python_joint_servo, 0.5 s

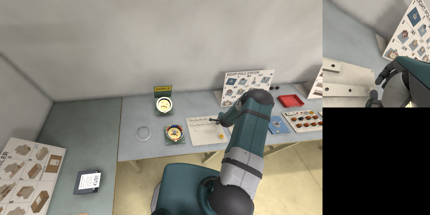R joints 14 71 96 -26 0, 618 -127 835, 4 -1 -100, 97 -25 4, 7, tips 17 31 107, 18 63 108, 6 44 74. Torso joints 817. Base. Head 14 55. Camera 10 190 1758, 56 14 -82, 24 -97 0
arm.servo_j([0.251, 1.241, 1.673, -0.462, -0.002])
arm.gripper.move(0.007)
arm.move_thumb(0.017, 0.031, 0.107)
arm.move_index(0.018, 0.063, 0.108)
arm.move_middle(0.006, 0.044, 0.074)
torso.move(0.817)
base.move(0.000, 0.000, 0.000)
head.move(0.244, 0.959)

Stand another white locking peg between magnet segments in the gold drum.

arm.servo_j([0.249, 1.275, 1.659, -0.510, 0.003])
arm.move_thumb(0.017, 0.032, 0.106)
arm.move_index(0.017, 0.063, 0.108)
